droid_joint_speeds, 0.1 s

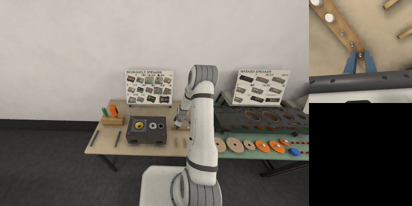R joints 4 46 118 0 15 -65, 513 -34 31, 1 0 -100, -87 50 -1, 17. Torso joints 541. Base. Head 2 44. Camera 6 153 816, 72 3 -70, 4 -100 0

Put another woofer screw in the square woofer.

[0.00, 0.00, 0.00, 0.00, 0.00, 0.00, 1.00, 0.000, 0.000, 0.000, 0.00, 0.00, 0.00]
